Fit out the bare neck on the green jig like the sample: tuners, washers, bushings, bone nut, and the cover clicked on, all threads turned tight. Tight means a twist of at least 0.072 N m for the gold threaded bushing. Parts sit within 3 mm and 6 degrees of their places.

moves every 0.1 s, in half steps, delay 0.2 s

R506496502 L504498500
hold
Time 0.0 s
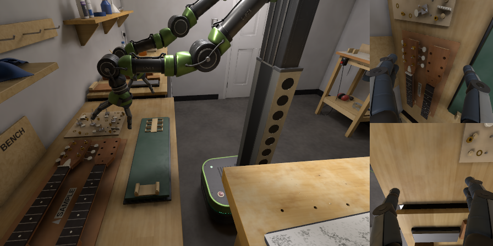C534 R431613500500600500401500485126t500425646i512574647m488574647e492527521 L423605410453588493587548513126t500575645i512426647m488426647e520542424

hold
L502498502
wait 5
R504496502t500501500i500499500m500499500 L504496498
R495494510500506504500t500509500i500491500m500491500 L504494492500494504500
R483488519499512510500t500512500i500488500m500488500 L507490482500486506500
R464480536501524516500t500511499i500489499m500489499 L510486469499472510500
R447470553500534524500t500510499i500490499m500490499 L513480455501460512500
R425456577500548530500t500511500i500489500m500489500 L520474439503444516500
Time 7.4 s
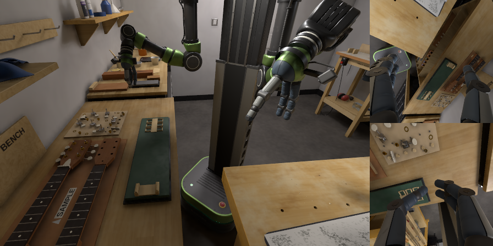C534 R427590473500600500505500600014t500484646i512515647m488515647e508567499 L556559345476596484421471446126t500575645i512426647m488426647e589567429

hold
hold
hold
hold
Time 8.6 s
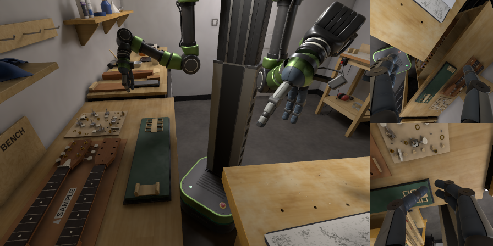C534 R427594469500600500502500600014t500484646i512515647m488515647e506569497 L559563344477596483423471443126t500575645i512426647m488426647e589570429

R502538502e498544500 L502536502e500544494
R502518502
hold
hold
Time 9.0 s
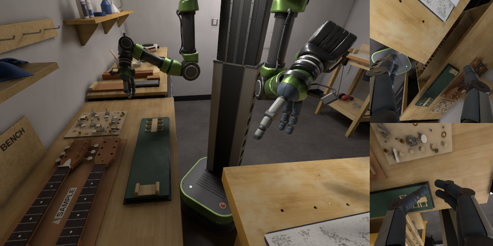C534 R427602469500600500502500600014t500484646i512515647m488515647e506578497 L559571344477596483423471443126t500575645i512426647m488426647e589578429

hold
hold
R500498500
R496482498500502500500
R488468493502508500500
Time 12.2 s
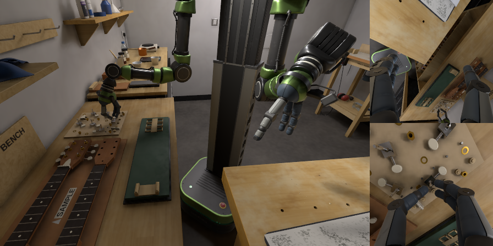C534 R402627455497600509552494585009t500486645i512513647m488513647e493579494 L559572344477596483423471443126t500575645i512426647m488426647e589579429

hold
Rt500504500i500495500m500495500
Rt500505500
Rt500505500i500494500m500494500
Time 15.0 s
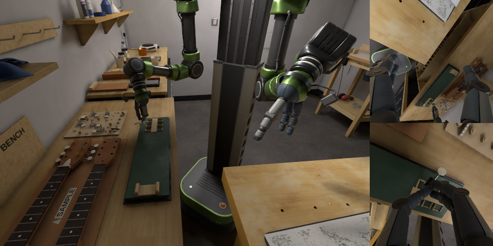C534 R449618436490599499439494579000t500493645i512507647m488503645e509579504 L559572344477596483423471443126t500575645i512426647m488426647e589579429

R516518495
R504514500
hold
hold
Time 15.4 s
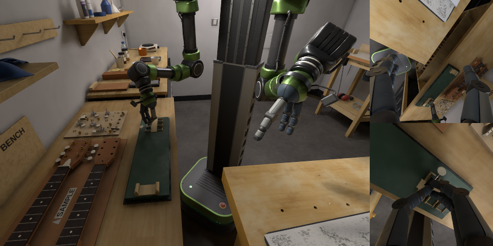C534 R455621434490599498427494568000t500493645i512507647m488503645e509578506 L559572344477596483423471443126t500575645i512426647m488426647e589579429

R502500502
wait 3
R500500502500496504500
R500500504499492508500
R500502504497488512500t500504499i500493497
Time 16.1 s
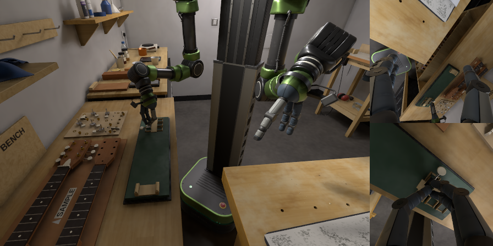C534 R455622434490600498427494568000t500493645i512507647m488503645e509578506 L559572344477596483423471443126t500575645i512426647m488426647e589579429

R500502506497486512500
R498504504
R498508502
R500510502500498502500
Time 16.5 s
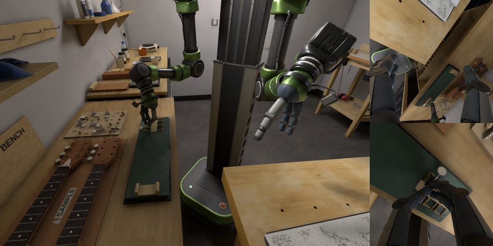C534 R455623434486599497424491564000t500492645i512507647m488503645e510578507 L559572344477596483423471443126t500575645i512426647m488426647e589579429

R500512502t500504498i500496498
R502510502t500504498
R500510502
hold
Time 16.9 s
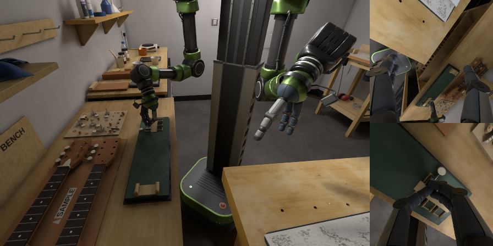C534 R454624434484599496422490562000t500494645i512503645m488503645e511578508 L559572344477596483423471443126t500575645i512426647m488426647e589579429

hold
hold
hold
hold
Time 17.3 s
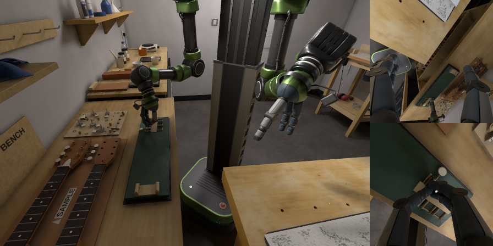C534 R454626434484599496422490562000t500495644i512503645m488503645e511578508 L559572344477596483423471443126t500575645i512426647m488426647e589579429

Rt500500499i500501500m500501500
Rt500494501i500507501m500507501
Rt500490501i500511501m500510501
Rm500509501
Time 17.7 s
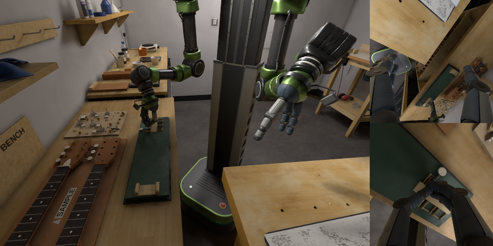C534 R454626434484599496423490562000t500494644i512504645m488504645e511578508 L559572344477596483423471443126t500575645i512426647m488426647e589579429

hold
hold
hold
hold
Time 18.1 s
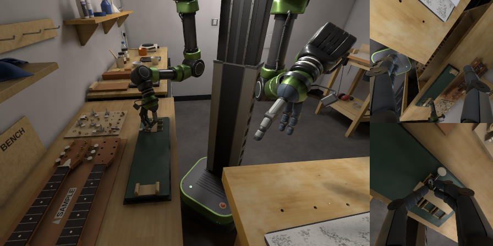C534 R454626434484599496422490562013t500484645i512514646m488514647e511578508 L559572344477596483423471443126t500575645i512426647m488426647e589579429

hold
R498478504
R488458505
R449452513500504500500
R407462520500508498500
R372478528500512496500
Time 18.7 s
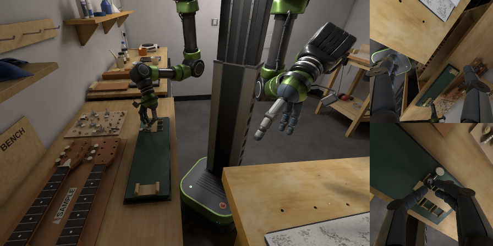C534 R453622434484599496422490562013t500484645i512514646m488514647e510578507 L559572344477596483423471443126t500575645i512426647m488426647e589579429

R354488531500512496500
R350492533498512500500
R350494535494512506500
R352494535496512506500
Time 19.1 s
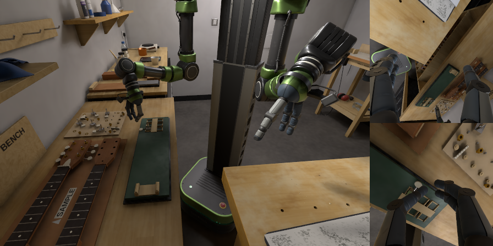C534 R434619438486599497426492567013t500484645i512514646m488514647e502579498 L559572344477596483423471443126t500575645i512426647m488426647e589579429

R352494535498514504500
R350494533500512500500
R348494532502514498500
R348494532502512496500
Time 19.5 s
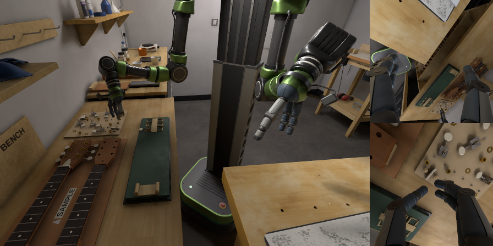C534 R410618443484599495431492572013t500484645i512514646m488514647e488579491 L559572344477596483423471443126t500575645i512426647m488426647e589579429

R354496533502512494500
R374504528504510492500
R402514522505508490500
R439520514
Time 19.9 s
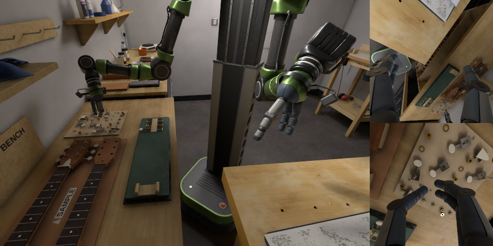C534 R384618449487599498436494577013t500484645i512514646m488514647e462572486 L558572344477596483423471443126t500575645i512426647m488426647e589579429

R469520508
R492516503
hold
hold
